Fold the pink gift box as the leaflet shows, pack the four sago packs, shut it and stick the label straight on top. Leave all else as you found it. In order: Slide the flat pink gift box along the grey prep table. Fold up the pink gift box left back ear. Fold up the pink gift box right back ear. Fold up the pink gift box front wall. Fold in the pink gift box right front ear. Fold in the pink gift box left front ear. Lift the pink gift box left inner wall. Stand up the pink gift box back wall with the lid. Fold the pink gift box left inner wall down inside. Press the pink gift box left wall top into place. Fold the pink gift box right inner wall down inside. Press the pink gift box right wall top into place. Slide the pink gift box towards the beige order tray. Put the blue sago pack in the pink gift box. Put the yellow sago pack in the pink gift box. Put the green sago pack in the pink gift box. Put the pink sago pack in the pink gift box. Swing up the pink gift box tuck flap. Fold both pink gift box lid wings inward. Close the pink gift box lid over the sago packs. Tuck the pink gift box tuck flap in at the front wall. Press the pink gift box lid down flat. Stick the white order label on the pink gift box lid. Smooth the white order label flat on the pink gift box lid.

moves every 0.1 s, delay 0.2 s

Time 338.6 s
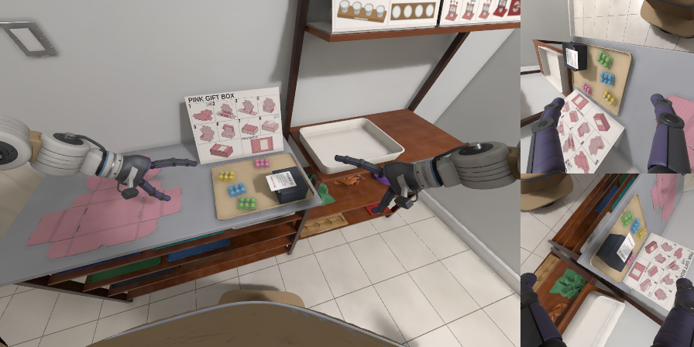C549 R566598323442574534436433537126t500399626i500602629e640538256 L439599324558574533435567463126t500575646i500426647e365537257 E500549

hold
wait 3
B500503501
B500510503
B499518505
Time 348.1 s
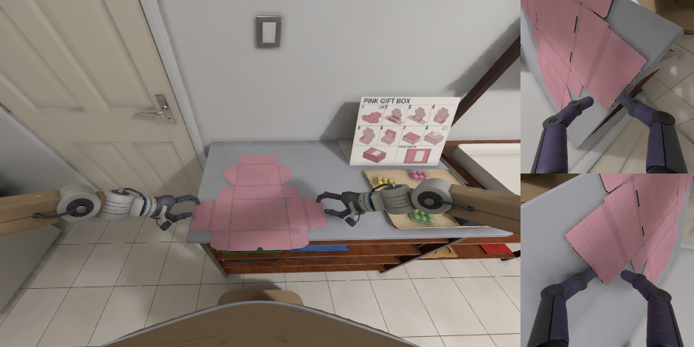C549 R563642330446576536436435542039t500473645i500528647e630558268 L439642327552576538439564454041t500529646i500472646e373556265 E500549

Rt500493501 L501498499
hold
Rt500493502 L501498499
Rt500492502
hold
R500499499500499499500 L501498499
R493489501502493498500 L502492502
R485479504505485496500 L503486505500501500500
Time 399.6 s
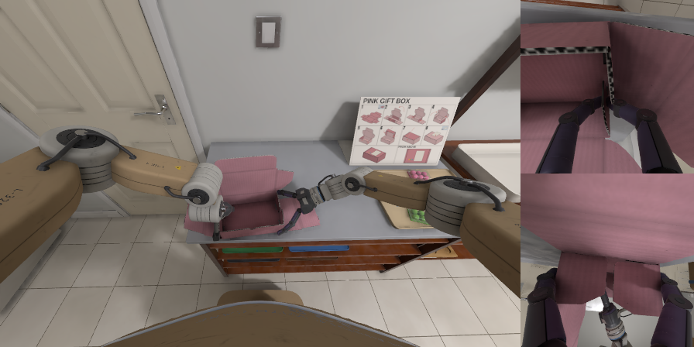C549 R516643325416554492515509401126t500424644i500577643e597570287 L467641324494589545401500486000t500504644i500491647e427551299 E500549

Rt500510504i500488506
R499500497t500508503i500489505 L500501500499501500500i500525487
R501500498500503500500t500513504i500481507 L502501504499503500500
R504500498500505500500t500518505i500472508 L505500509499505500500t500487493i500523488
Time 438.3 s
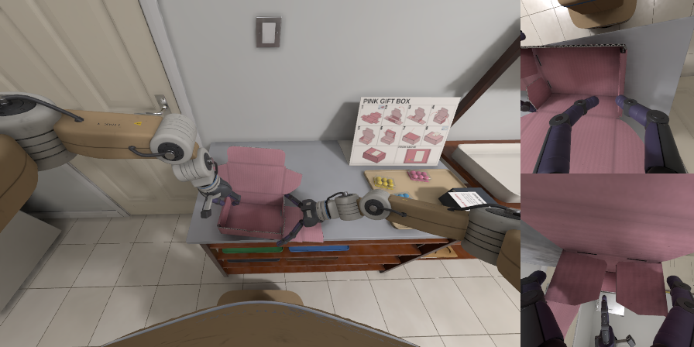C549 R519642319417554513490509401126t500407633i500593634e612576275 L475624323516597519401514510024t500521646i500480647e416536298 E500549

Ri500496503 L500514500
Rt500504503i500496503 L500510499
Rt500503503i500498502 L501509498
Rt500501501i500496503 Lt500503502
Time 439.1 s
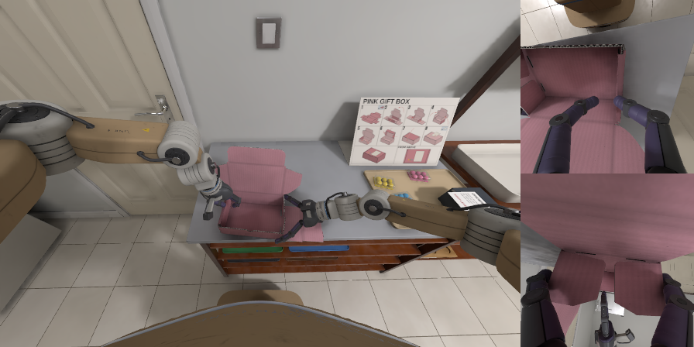C549 R519643319417554513490509401126t500415639i500582641e612576275 L475628324514597519401512510022t500518644i500480647e417539299 E500549

R499499499t500505502i500488505 Lt500506504
Rt500502501i500491504
Rt500504502i500491504 L501508498t500507504
Ri500493503
hold
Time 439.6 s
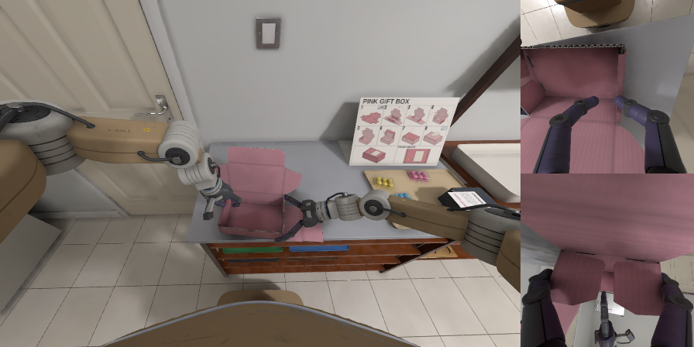C549 R519643319417554513490509401126t500415639i500581642e612576276 L475628324514597519401512510022t500519645i500480647e417539299 E500549

Lt500508504
hold
Lt500509504
hold
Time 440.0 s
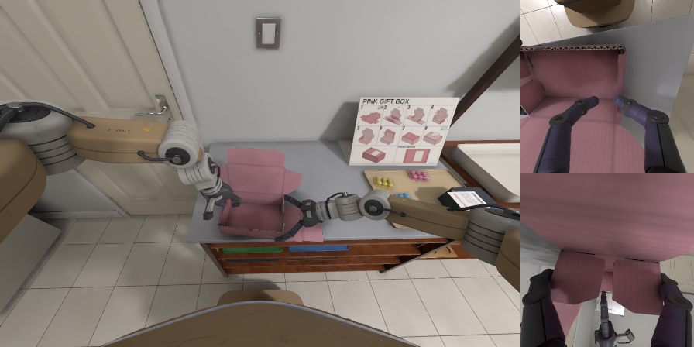C549 R519643319417554513490509401126t500417640i500579643e612576276 L475628324514597519401512510022t500519645i500480647e417539300 E500549

Lt500509504
R499499499 Lt500510504
hold
Lt500510504
hold
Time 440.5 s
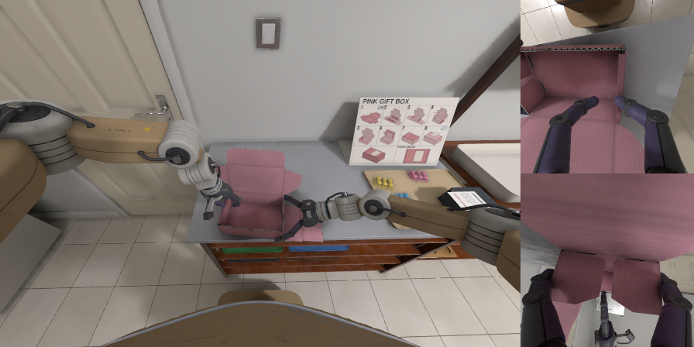C549 R519643319417554514490509401126t500418641i500578643e612576276 L475628324514597519401512510023t500519646i500480647e417539300 E500549

Lt500511504
Rt500503502i500495503 L500508498
L500505498
R499499500 L499502498
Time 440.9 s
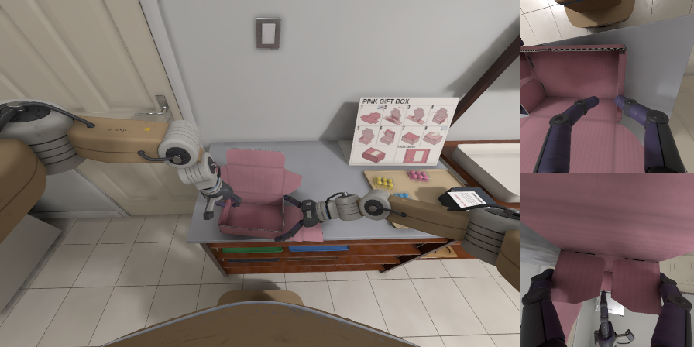C549 R519643319417554513490509401126t500418641i500578643e612576276 L475628324514597519401512510024t500520646i500480647e417539299 E500549

R499499504500498500500t500504502i500493503 L498502498t500510503
R498499508500496500500 L498502499t500509502
R498499509500495500500i500493503 L498503500
R500499509501495500500t500508504i500489505 Lt500501500
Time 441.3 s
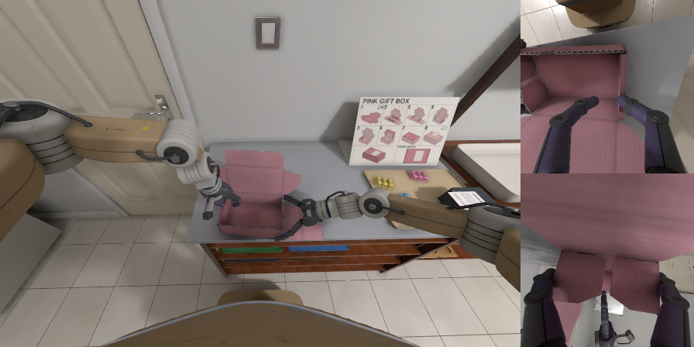C549 R519642321417554510494509401126t500420642i500577644e610575277 L475628323515597519401513510032t500528649i500480647e417539299 E500549

R500499509501495500500i500488505 L500500500t500499499
R500499508500496499500t500509504i500487505 Lt500497499
R499499504500498499500t500508504i500486506 Lt500496499
Rt500508504i500485506 Lt500495499
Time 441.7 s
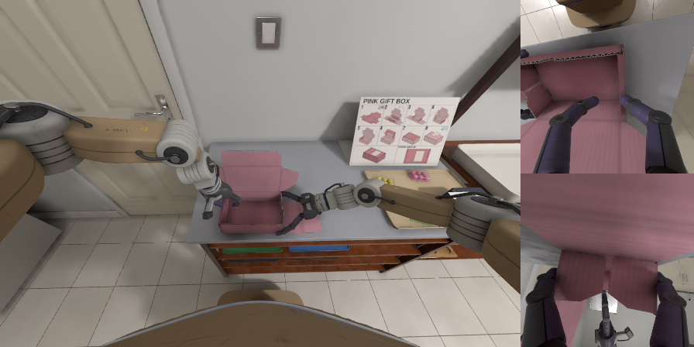C549 R519642325416554504501509400126t500423644i500575645e606573281 L475628324515597519401513510031t500527648i500480647e416539299 E500549

Rt500509504i500482506 Lt500494499
Lt500493498
Rt500508503i500486505 L500499498500499499500t500492498
R497500499t500503501i500496502 L499496499500494499500t500492498
Rt500499499i500502499 L498493500500489499500t500492498
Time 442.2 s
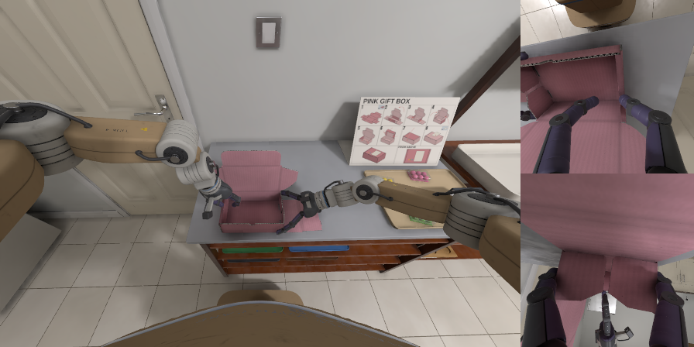C549 R519642325416554504501509400126t500422644i500575646e606573281 L474628324515597519401513509029t500525647i500480647e416539298 E500549

R497499499t500498499i500502499 L499497500500492499500t500492498
R497499499 L499504499500497500500t500493498
L500507499
L501507499
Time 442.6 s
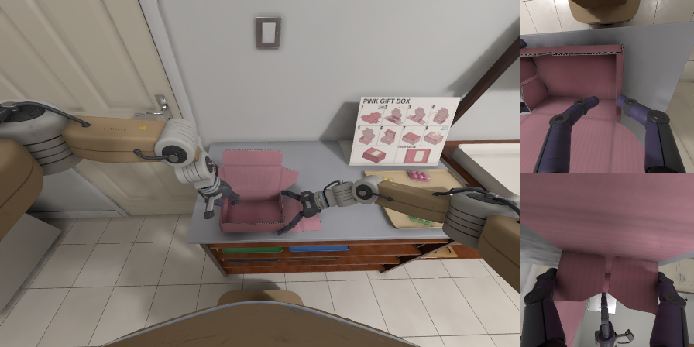C549 R519643325416555504501509400126t500419642i500579644e605573281 L473628324513597520401514498024t500521646i500480647e416540298 E500549

Ri500498501
Rt500502501
Lt500497500
Rt500503501i500497501 Lt500498500
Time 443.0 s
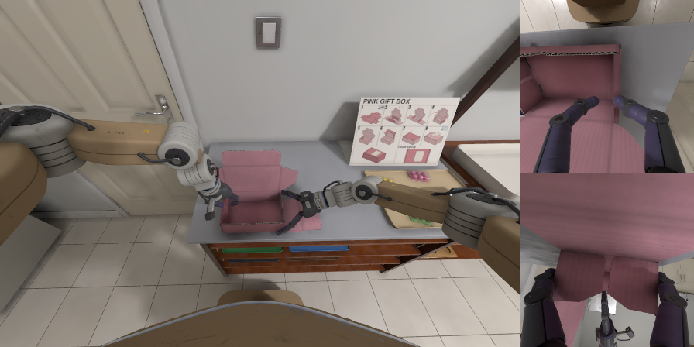C549 R519643325416555504501509400126t500419642i500579644e605573282 L473629324512597521401513498022t500518645i500480647e417541299 E500549

Rt500505503i500494503
Rt500508503i500488504 L504499498t500499501
Rt500510504i500484505 L504495498
Rt500509504i500486505 L504492498500499498500t500498500
L503490498
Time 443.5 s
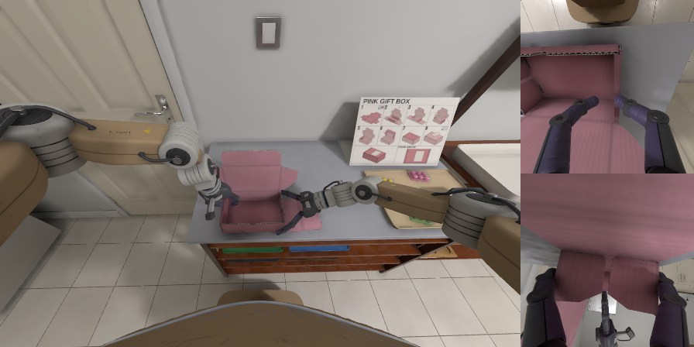C549 R519642325416554505501509400126t500422644i500575645e605573281 L474628324512597520401513498025t500521647i500480647e417540299 E500549

Rt500505502i500492503 L502492498
Rt500504502i500494503
Rt500503502i500496502 Lt500495498
Rt500503502i500497502
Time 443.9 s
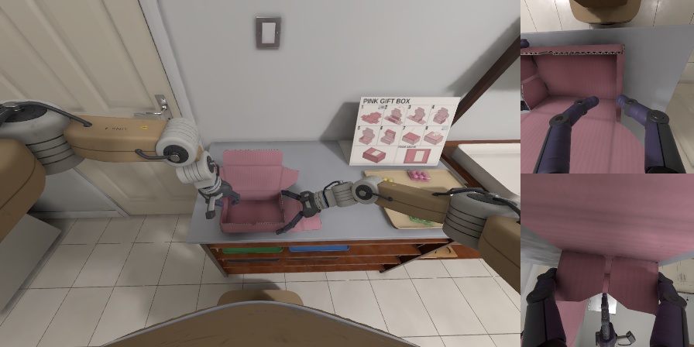C549 R519642325416554504501509400126t500420643i500577645e605573281 L474626324513597520401514497025t500522647i500480647e417539298 E500549

Rt500503501i500497501
Rt500503501i500497501 L502501498
Rt500502501 L503505498t500495498
Rt500503501i500496502 L503508499
Rt500506503i500490504 L503507499t500493498
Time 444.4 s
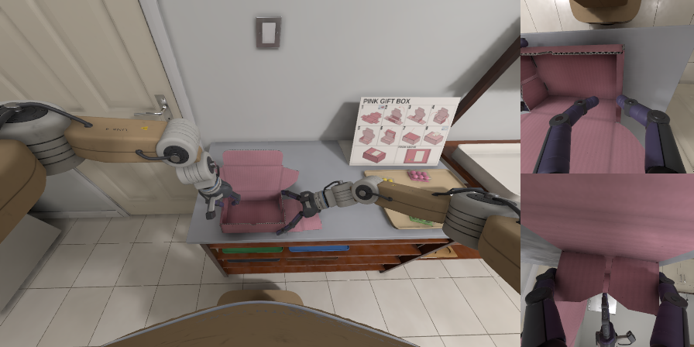C549 R519643325416555504501509400126t500420643i500578644e605573281 L474628324513597520401514497027t500523646i500480647e417540299 E500549

Rt500509504i500486505 L504504498
L504504498500500499500t500493499
Ri500489504
Rt500506503i500491504 Lt500492499
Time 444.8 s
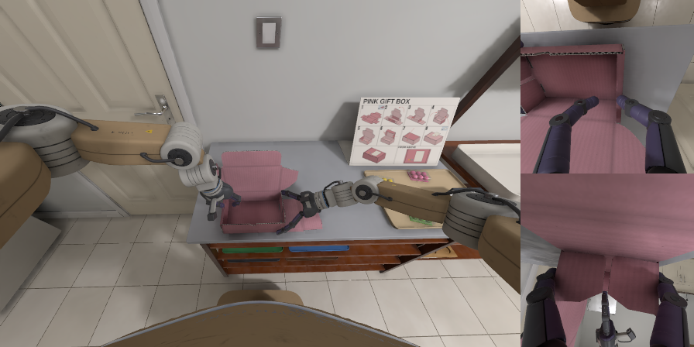C549 R519643325416555504501509400126t500421643i500575645e605573282 L474629324512597521401512497026t500522646i500480647e418541299 E500549

Rt500504502i500494503
Rt500501501i500498501
Rt500500499i500500501
Rt500498498i500502499 Lt500491499
Rt500496497i500503498
Rt500487491i500513491
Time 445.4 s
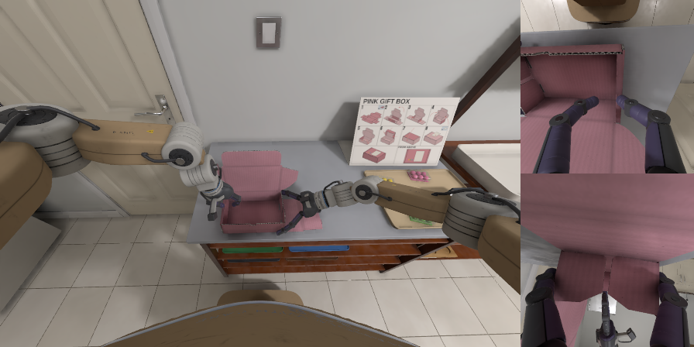C549 R519643325416555504501509400126t500418642i500579644e605573282 L475629324511597521401512497024t500521646i500480647e419541299 E500549

Rt500488491i500513490
Rt500491492i500510493 Lt500498500
Rt500496496i500502499 Lt500502501
Rt500501500i500498501 Lt500503501
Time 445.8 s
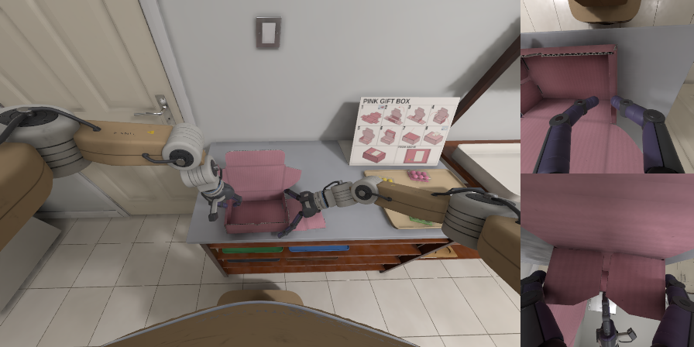C549 R518643325416554504501509400126t500404631i500592635e605573281 L475629324512597521401513497017t500513644i500480647e418541299 E500549

Rt500506505i500497502 Lt500505502
Lt500506502
Rt500505505 Lt500507502
Rt500504504 Lt500508502
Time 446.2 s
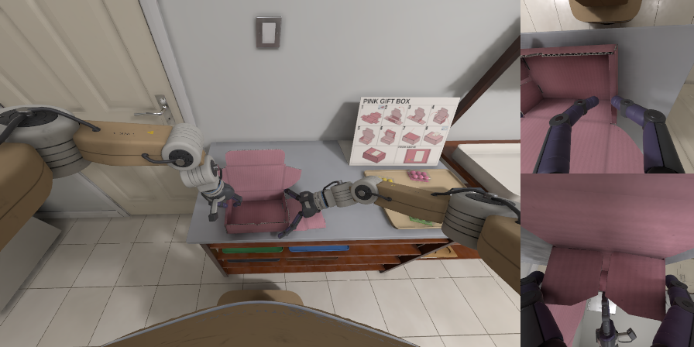C549 R518642325416554505501509400126t500407634i500589637e605573281 L475629324513597521401514497018t500514645i500480647e418541299 E500549

Rt500504503 L499500498t500508502
Rt500505503 L500492498t500508503e502492501
L500484497500499500500t500508502
L501485497t500502501
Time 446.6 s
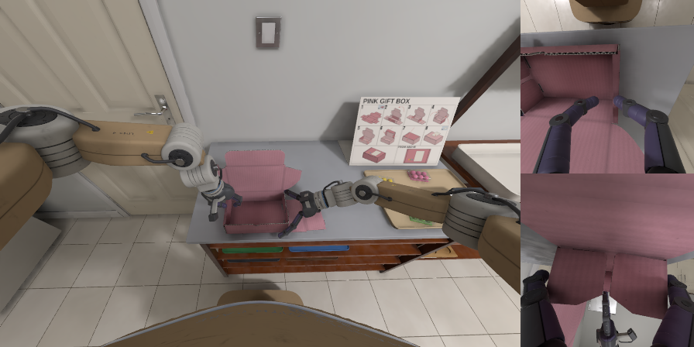C549 R518642325416554505500509400126t500411637i500589637e606573281 L476627324513597521401514497025t500521646i500480647e418539299 E500549

Lt500498499
Rt500498499 Lt500496499
hold
R502499499 Li500502499
